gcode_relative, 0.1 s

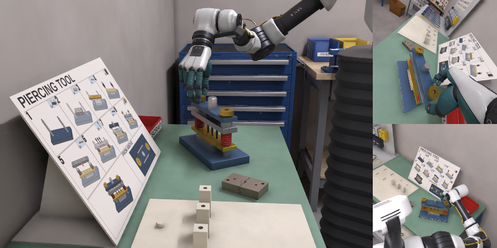R 482 -418 1006, 0 0 -100, 97 23 0, 54, tips 15 12 124, 24 82 125, 6 81 125, -10 40 66, -21 39 59. Base. Camera 1341 159 1263, -77 -56 -31, -58 81 -2

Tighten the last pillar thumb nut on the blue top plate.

G91 G1 X0.7 Y-0.2 Z-0.3
